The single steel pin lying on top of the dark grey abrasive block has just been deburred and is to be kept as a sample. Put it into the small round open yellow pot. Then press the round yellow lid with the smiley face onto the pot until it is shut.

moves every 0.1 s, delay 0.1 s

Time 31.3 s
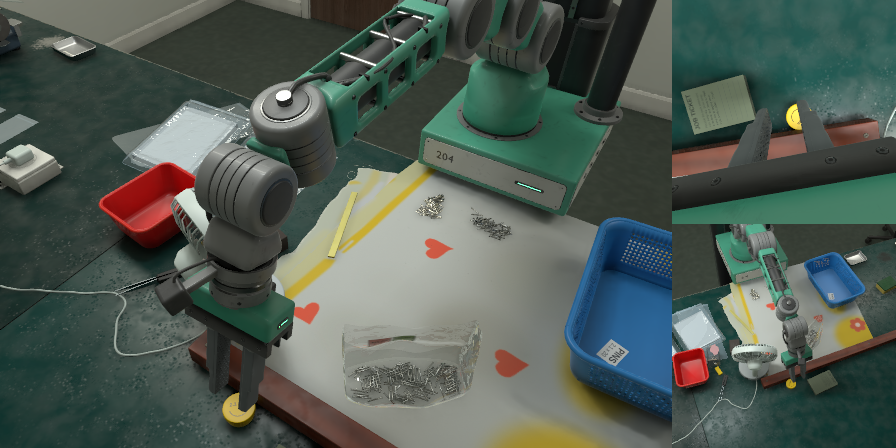C543 R470646332485596477415500553038e536571422

R504486495
R501494498
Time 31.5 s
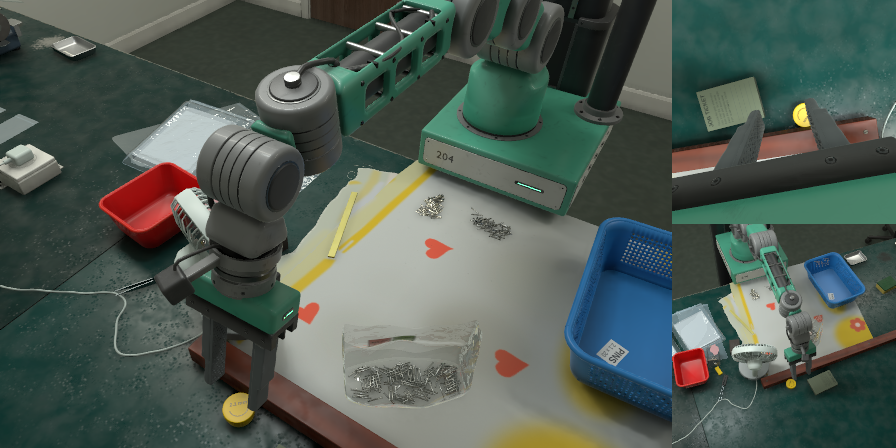C543 R471641330485596476415500553056e537570421

hold
hold
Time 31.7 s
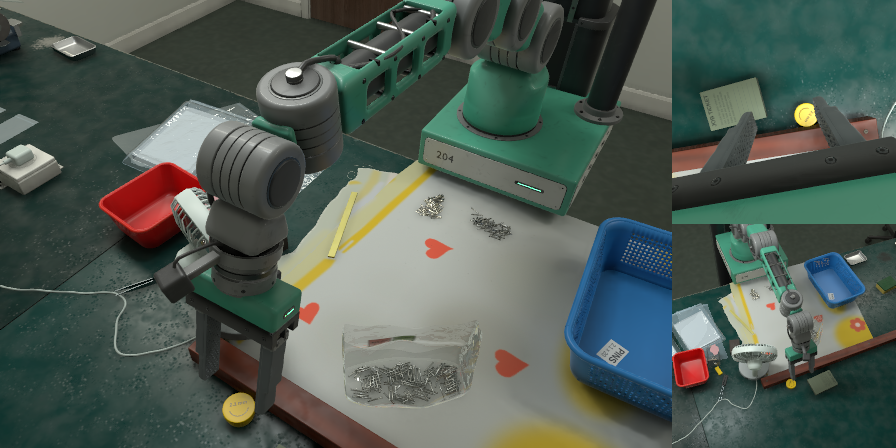C543 R472640330485596476415500553069e537570421

hold
hold
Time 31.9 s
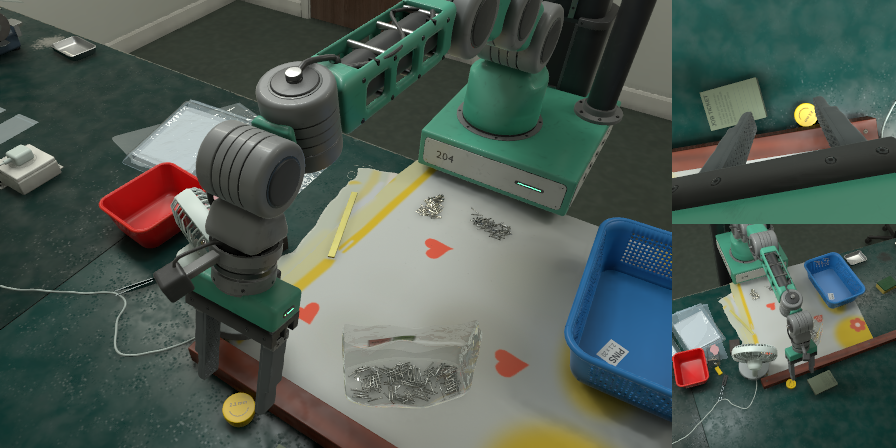C543 R472640330485596476415500553070e537570421

hold
hold
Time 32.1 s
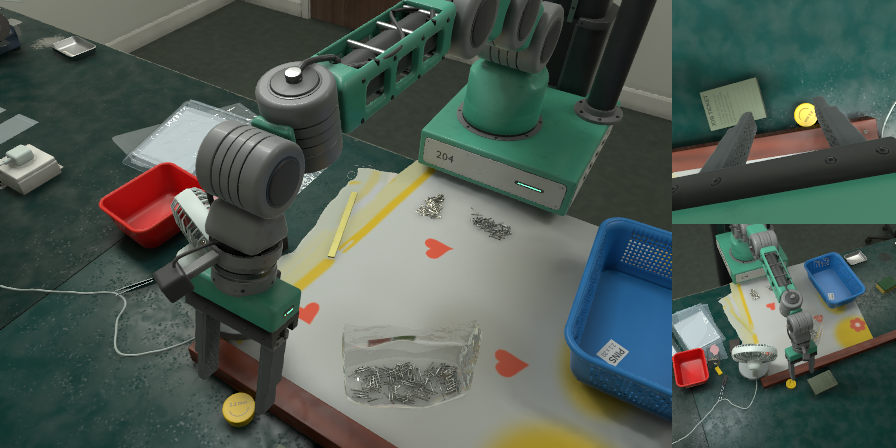C543 R472640330485596476415500553070e537570421

hold
hold
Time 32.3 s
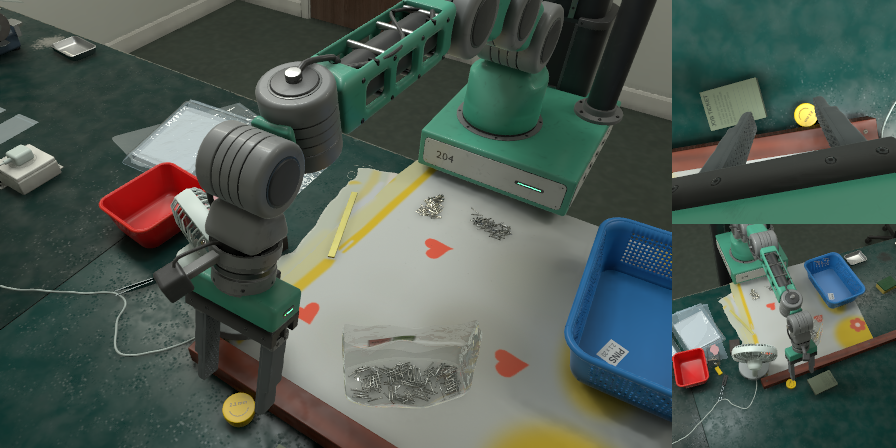C543 R472640330485596476415500553070e537570421

hold
hold
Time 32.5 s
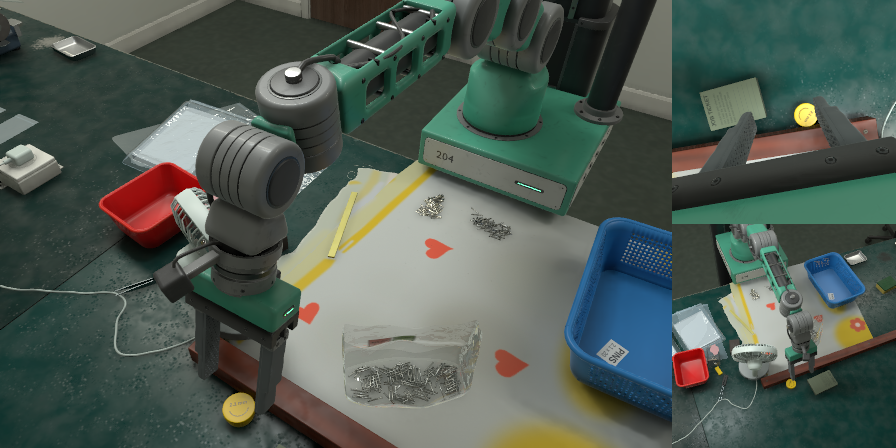C543 R471640330485596476415500553070e537570421

done
